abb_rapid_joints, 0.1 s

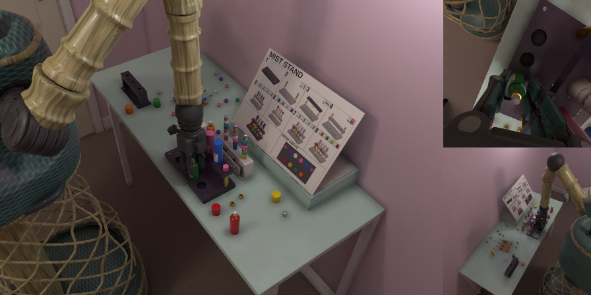R joints 139 3 -4 139 -58 0 133, 473 -256 859, -1 -1 -100, 98 19 -1, 34. Torso joints 656. Base. Camera 25 -1104 1901, 39 59 -71, 83 -55 0
MoveAbsJ [138.9,3.1,-3.5,138.9,-58.0,-0.4,132.6], vmax, fine, tool0;
g_MoveTo 34.1;
Set_torso [655.9];
Set_base [0.0,0.0,0.0];

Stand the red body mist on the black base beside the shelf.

MoveAbsJ [143.1,7.3,-2.0,139.9,-57.6,-5.8,131.2], vmax, fine, tool0;
Set_base [0.1,0.1,0.0];
